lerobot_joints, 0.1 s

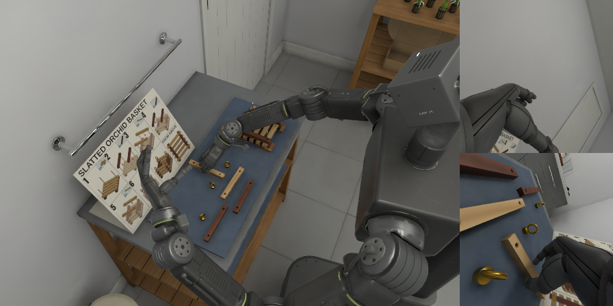R joints 47 33 -70 54 108 -32 -99, 615 -195 32, 43 -4 -90, 17 98 4, 16, tips 13 19 105, 13 58 105, 6 37 62, -8 33 56, -18 32 50. L joints 33 23 -6 100 104 -45 29, 568 116 510, -7 -99 15, -95 2 -30, 81, tips 13 10 103, 18 -89 104, 3 -89 105, -11 -90 102, -24 -88 86. Torso joints 805. Base. Camera 280 551 1195, 19 -57 -80, -95 -30 0
{"right_j1.pos": 47.4, "right_j2.pos": 32.6, "right_j3.pos": -70.1, "right_j4.pos": 53.8, "right_j5.pos": 107.7, "right_j6.pos": -31.7, "right_j7.pos": -99.1, "right_grip.pos": 19, "right_thumb_x.pos": 12.9, "right_thumb_y.pos": 19.3, "right_thumb_z.pos": 104.7, "right_index_x.pos": 12.7, "right_index_y.pos": 58.4, "right_index_z.pos": 105.3, "right_middle_x.pos": 5.7, "right_middle_y.pos": 36.5, "right_middle_z.pos": 62.1, "right_ring_x.pos": -8.3, "right_ring_y.pos": 33.4, "right_ring_z.pos": 55.6, "right_little_x.pos": -18.0, "right_little_y.pos": 32.4, "right_little_z.pos": 49.7, "left_j1.pos": 32.6, "left_j2.pos": 22.5, "left_j3.pos": -5.8, "left_j4.pos": 100.0, "left_j5.pos": 103.7, "left_j6.pos": -44.7, "left_j7.pos": 29.2, "left_grip.pos": 100, "left_thumb_x.pos": 12.6, "left_thumb_y.pos": 10.3, "left_thumb_z.pos": 103.3, "left_index_x.pos": 17.8, "left_index_y.pos": -89.0, "left_index_z.pos": 104.3, "left_middle_x.pos": 3.3, "left_middle_y.pos": -89.5, "left_middle_z.pos": 105.3, "left_ring_x.pos": -10.6, "left_ring_y.pos": -90.1, "left_ring_z.pos": 102.1, "left_little_x.pos": -23.6, "left_little_y.pos": -87.9, "left_little_z.pos": 85.7, "t1.pos": 804.6, "forward.pos": 0.0, "left.pos": 0.0, "turn_left.pos": 0.0}

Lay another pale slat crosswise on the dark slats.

{"right_j1.pos": 46.8, "right_j2.pos": 32.0, "right_j3.pos": -69.6, "right_j4.pos": 52.8, "right_j5.pos": 108.0, "right_j6.pos": -31.6, "right_j7.pos": -100.3, "right_grip.pos": 12, "right_thumb_x.pos": 12.9, "right_thumb_y.pos": 23.2, "right_thumb_z.pos": 104.6, "right_index_x.pos": 12.7, "right_index_y.pos": 53.4, "right_index_z.pos": 105.3, "right_middle_x.pos": 5.7, "right_middle_y.pos": 36.6, "right_middle_z.pos": 62.2, "right_ring_x.pos": -8.3, "right_ring_y.pos": 33.4, "right_ring_z.pos": 55.8, "right_little_x.pos": -17.6, "right_little_y.pos": 32.5, "right_little_z.pos": 49.2, "left_j1.pos": 32.6, "left_j2.pos": 22.5, "left_j3.pos": -5.8, "left_j4.pos": 100.0, "left_j5.pos": 103.7, "left_j6.pos": -44.7, "left_j7.pos": 29.2, "left_grip.pos": 100, "left_thumb_x.pos": 12.6, "left_thumb_y.pos": 10.3, "left_thumb_z.pos": 103.3, "left_index_x.pos": 17.8, "left_index_y.pos": -89.0, "left_index_z.pos": 104.3, "left_middle_x.pos": 3.3, "left_middle_y.pos": -89.5, "left_middle_z.pos": 105.3, "left_ring_x.pos": -10.6, "left_ring_y.pos": -90.1, "left_ring_z.pos": 102.1, "left_little_x.pos": -23.6, "left_little_y.pos": -87.9, "left_little_z.pos": 85.7, "t1.pos": 804.6, "forward.pos": -0.1, "left.pos": 0.0, "turn_left.pos": 0.0}
